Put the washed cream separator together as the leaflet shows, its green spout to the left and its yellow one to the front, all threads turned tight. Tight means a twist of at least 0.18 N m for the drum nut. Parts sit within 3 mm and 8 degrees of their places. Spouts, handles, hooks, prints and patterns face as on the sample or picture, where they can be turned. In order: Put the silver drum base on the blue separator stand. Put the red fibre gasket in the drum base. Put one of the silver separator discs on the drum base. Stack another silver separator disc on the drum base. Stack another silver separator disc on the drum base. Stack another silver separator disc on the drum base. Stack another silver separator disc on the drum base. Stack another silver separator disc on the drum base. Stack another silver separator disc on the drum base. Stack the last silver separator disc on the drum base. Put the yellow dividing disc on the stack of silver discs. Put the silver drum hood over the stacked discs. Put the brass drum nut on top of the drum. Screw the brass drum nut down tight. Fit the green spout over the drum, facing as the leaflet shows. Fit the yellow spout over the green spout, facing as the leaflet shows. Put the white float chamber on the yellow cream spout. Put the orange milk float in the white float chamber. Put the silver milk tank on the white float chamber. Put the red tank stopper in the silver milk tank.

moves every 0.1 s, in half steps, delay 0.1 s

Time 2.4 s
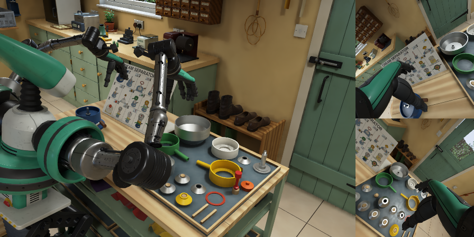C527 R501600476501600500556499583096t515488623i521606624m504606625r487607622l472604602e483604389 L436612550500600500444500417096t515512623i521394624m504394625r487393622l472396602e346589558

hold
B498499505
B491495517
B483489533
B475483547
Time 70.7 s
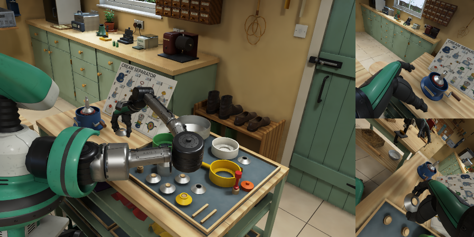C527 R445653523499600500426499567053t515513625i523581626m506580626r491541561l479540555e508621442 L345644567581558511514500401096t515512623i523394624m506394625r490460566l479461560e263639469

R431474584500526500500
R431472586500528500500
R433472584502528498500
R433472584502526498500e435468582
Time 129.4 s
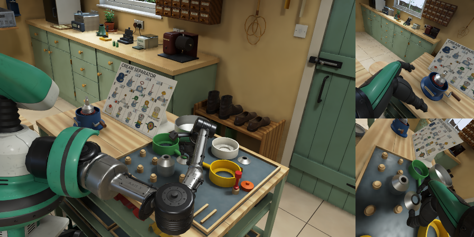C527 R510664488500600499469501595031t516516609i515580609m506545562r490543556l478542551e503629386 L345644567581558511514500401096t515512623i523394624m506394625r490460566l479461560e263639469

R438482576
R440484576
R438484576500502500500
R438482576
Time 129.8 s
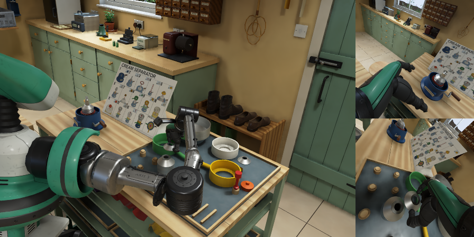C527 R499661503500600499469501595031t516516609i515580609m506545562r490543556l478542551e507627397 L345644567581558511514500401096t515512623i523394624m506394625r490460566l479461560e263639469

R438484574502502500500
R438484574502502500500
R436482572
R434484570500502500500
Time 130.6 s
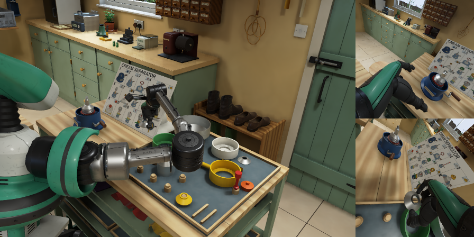C527 R468654536500600499472500596031t516516609i515580609m506545562r490543556l478542551e509621438 L345644567581558511514500401096t515512623i523394624m506394625r490460566l479461560e263639469

R424484562502504500500
R422484560t500522492
R420482556e462480577
R418482554500502500500e456480575
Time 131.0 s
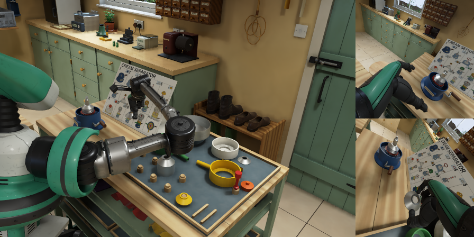C527 R454651548499600500473500596031t516516609i515580609m506545562r490543556l478542551e504619451 L345644567581558511514500401096t515512623i523394624m506394625r490460566l479461560e263639469

R418482554e450480572
R416484551502502500500e446482568
R416484551e440484566
R416482551502502500500e434486564
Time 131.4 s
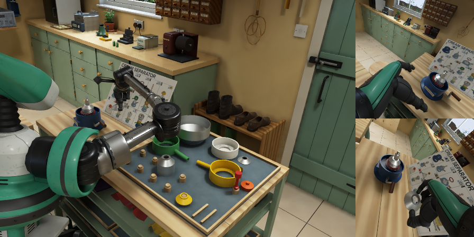C527 R434647561500600499475501597031t515516609i515580609m506545562r490543556l478542551e490614471 L345645567581558511514500401096t515512623i523394624m506394625r490460566l479461560e263639469

R416480551e428484560
R416484551502502500500e424486554
R416482551e416486551
R416484551502502500500e411486545
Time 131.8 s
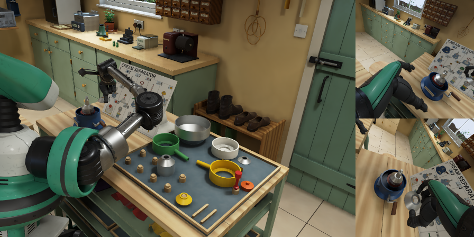C527 R418644571500600500476500597031t515516609i515580609m506545562r490543556l478542551e478611481 L345644567581558511514500401096t515512623i523394624m506394625r490460566l479461560e263639469

R418488552
R422494550
R429506544
R451516533
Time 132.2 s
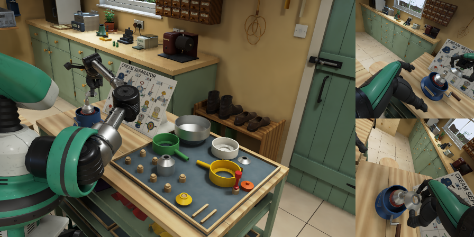C527 R400642582500600500476500597031t515516609i515580609m506545562r490543556l478542551e457609490 L345644567581558511514500401096t515512623i523394624m506394625r490460566l479461560e263639469

R475524517
R494516506
hold
hold
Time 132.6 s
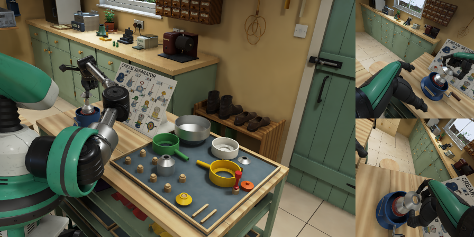C527 R395645586500600500477500597031t515516609i515580609m506545562r490543556l478542551e447612492 L345644567581558511514500401096t515512623i523394624m506394625r490460566l479461560e263639469

R500500500
hold
hold
hold
R500518498
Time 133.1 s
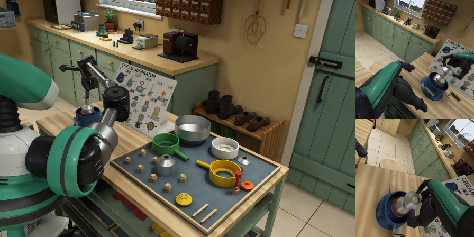C527 R395646586500600500477500597031t515516609i515580609m506545562r490543556l478542551e448612492 L345644567581558511514500401096t515512623i523394624m506394625r490460566l479461560e263639469

R500536498498502500500
R500538500
R502528500498500500500
R502526498
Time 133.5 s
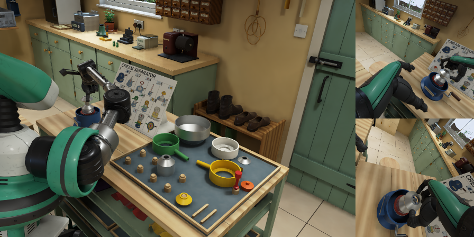C527 R395652586500600499477501597031t515516609i515580609m506545562r490543556l478542551e449615493 L345644567581558511514500401096t515512623i523394624m506394625r490460566l479461560e263639469

R500526498e506506500
R500526500e504506500
R500522500t500517495i503481494e504508500
R500512500t500506499i501493499e502506500
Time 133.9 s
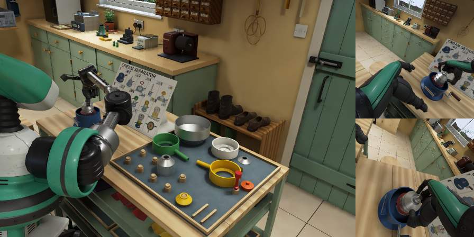C527 R395657585500600499477501597031t515516609i515580609m506545562r490543556l478542551e449616493 L345645567581558511514500401096t515512623i523394624m506394625r490460566l479461560e263639469

Rt500500501i500500501e500502500
Rt500499503i500502503
Rt499498504i499503504
Rt500497505i499504505
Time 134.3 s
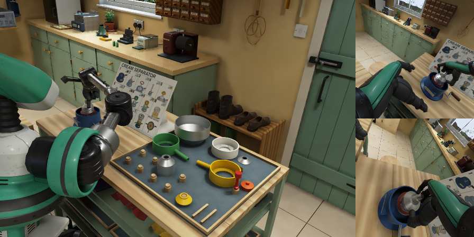C527 R395659585500600499477501597033t514515611i515581612m506545562r490543556l478542551e450617493 L345644567581558511514500401096t515512623i523394624m506394625r490460566l479461560e263639469

Rt501499503i500503504
Ri500502503
Rt500500501
Rt500499501
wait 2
R500474500
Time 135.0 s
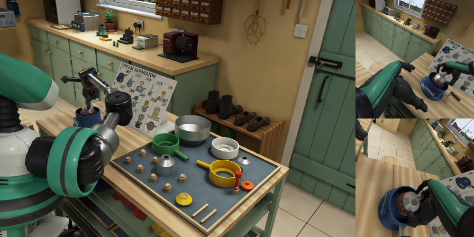C527 R395659585500600499477501597037t515513616i515585617m506545562r490543556l478542551e449617493 L345644567581558511514500401096t515512623i523394624m506394625r490460566l479461560e263639469

R502446498t500498498i500499498m500499512r500497511l501497509
R514424494500502500500t500500499i501496500r500497510l501497508
R532422487500504500500t500498498i500499498m500501507r500499505l500499504
R565452476500506500500i500500499m500500503r500500502l500500502e563474480
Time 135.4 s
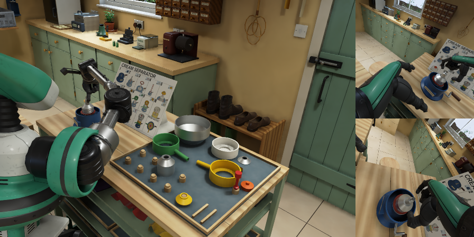C527 R398645584500600499478501598036t515512615i515582616m506544573r490540564l479539558e451611492 L345644567581558511514500401096t515512623i523394624m506394625r490460566l479461560e263639469

R591486467500508500500e595486469
R605506461500512500500t500499500
R607510461500514500500r500500501
R605510461498514500500
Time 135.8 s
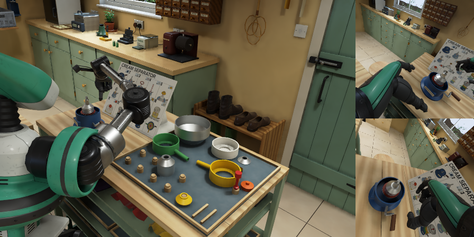C527 R416644577500600500485500599038t515510614i515583615m506543574r490540566l479539560e466610486 L345644567581558511514500401096t515512623i523394624m506394625r490460566l479461560e263639469

R603510461498514500500
R603510459498516500500e572502448
R603510461498518500500
R603508461500518500500
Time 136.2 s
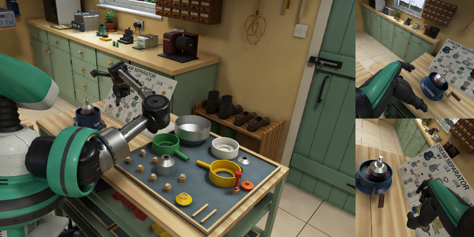C527 R439646569499600500497500600038t515510614i515583615m506543574r490540566l479539560e484612476 L345644567581558511514500401096t515512623i523394624m506394625r490460566l479461560e263639469

R603510461500518498500
R603510461498518498500
R603510461498518500500e544508441
R603508463500520500500e540506439
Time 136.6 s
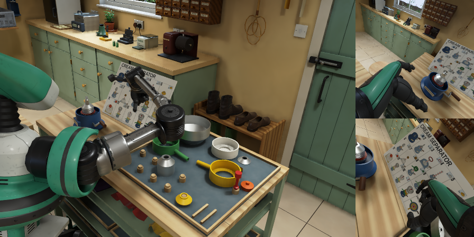C527 R461648560500600500510500599038t515510614i515583615m506543574r490540566l479539560e496614463 L345644567581558511514500401096t515512623i523394624m506394625r490460566l479461560e263639469

R603508463500520500500e534508443
R601508461500520500500
R601508461498520500500
R603508461498520498500
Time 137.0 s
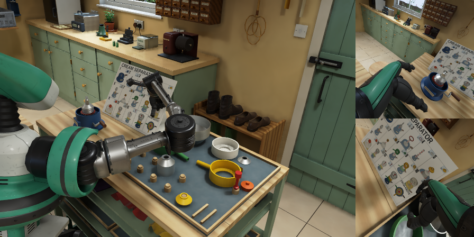C527 R483650552499600500525500597038t515510614i515583615m506543574r490540566l479539560e504616450 L345644567581558511514500401096t515512623i523394624m506394625r490460566l479461560e263639469

R603508463500520498500
R603510463500522500500
R603510463500522500500
R603508463500520498500
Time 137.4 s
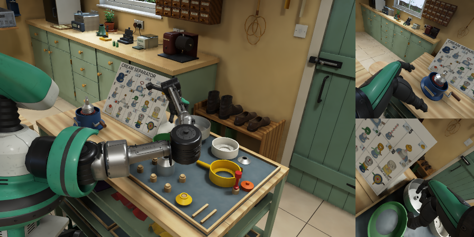C527 R506653543499600500540500592038t515510614i515583615m506543574r490540566l479539560e508619439 L345644567581558511514500401096t515512623i523394624m506394625r490460566l479461560e263639469

R603508461500520498500
R603508461500520500500
R603508463500518500500e507498472
R603508463500518498500
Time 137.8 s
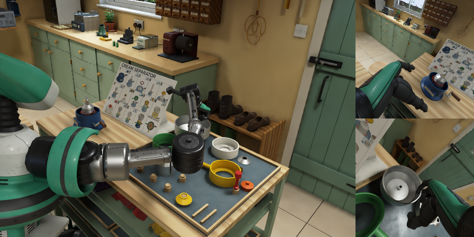C527 R528655535499600500553500585038t515510614i515583615m506543574r490540566l479539560e510622431 L345644567581558511514500401096t515512623i523394624m506394625r490460566l479461560e263639469

R603508463500518498500
R603510463500518500500
R603510461500518500500
R601514461500516498500
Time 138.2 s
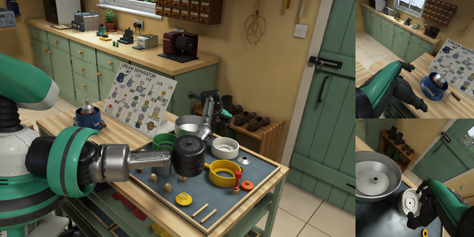C527 R550657527499600500564500577038t515510614i515583615m506543574r490540566l479539560e511622428 L345644567581558511514500401096t515512623i523394624m506394625r490460566l479461560e263639469

R601522463502514498500
R597534465502514498500
R589546467500514498500
R571560474500512500500
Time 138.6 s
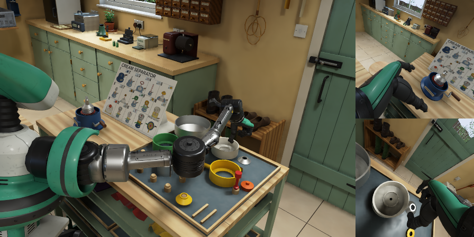C527 R572663518500600500572500570038t515510614i515583615m506543574r490540566l479539560e511623428 L345644567581558511514500401096t515512623i523394624m506394625r490460566l479461560e263639469

R551568484500508500500
R526558491500506498500
R510540496500504498500
R502520500
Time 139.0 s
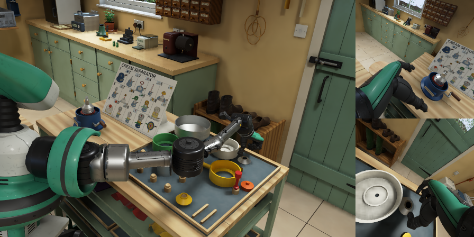C527 R581676515500600500576500565038t515510614i515583615m506543574r490540566l479539560e510626432 L345644567581558511514500401096t515512623i523394624m506394625r490460566l479461560e263639469

hold
hold
hold
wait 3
R496516494
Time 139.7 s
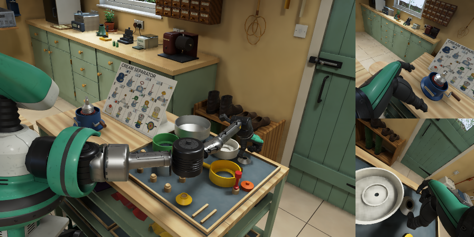C527 R581677515500600500576500565038t515510614i515583615m506543574r490540566l479539560e510626432 L345644567581558511514500401096t515512623i523394624m506394625r490460566l479461560e263639469

R494530488
R496534490
R498528496
R500522498
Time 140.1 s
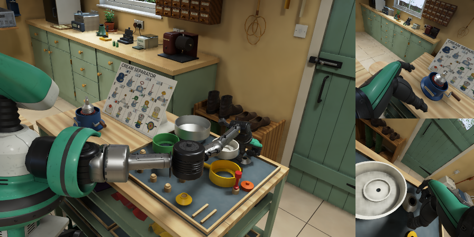C527 R580683513500600500576500565038t515510614i515583615m506543574r490540566l479539560e511628430 L345644567581558511514500401096t515512623i523394624m506394625r490460566l479461560e263639469

R500516500
R500514500
Rt500503497i500497496
Rt501505494i501495493
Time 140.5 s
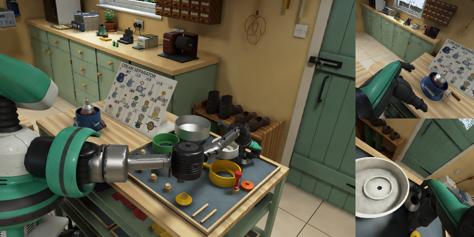C527 R580684513500600501576499565038t515511613i515584614m506543574r490540566l479539560e510628431 L345644567581558511514500401096t515512623i523394624m506394625r490460566l479461560e263639469

Rt501505494i501495494
Rt501504496i501495497
Rt501503500
Rt501512498i502487497m500500497r500500498l500501498
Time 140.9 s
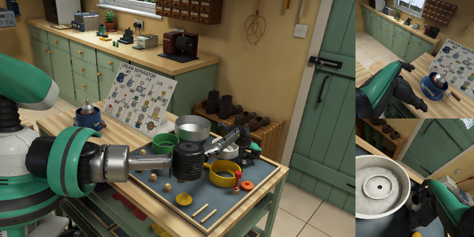C527 R580686513500600500576500565032t516515607i516580608m506543574r490540566l479539560e511628431 L345644567581558511514500401096t515512623i523394624m506394625r490460566l479461560e263639469

Rt501520496i503480494r500500497l501500497
Rt501523494i504477492m500500497r500500497l501500497
Rm500500497r500500497l501501497
Rm500500497r500500497l501500497
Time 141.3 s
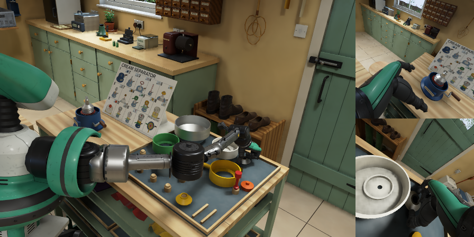C527 R580685513500600500576500565031t516515608i516579609m506543571r490540563l479539557e510628431 L345644567581558511514500401096t515512623i523394624m506394625r490460566l479461560e263639469

Ri504477491m500500497r500500497l500500498
Rm500500497r500500497l500500498
hold
R502500500m500500497r500501497l500501498
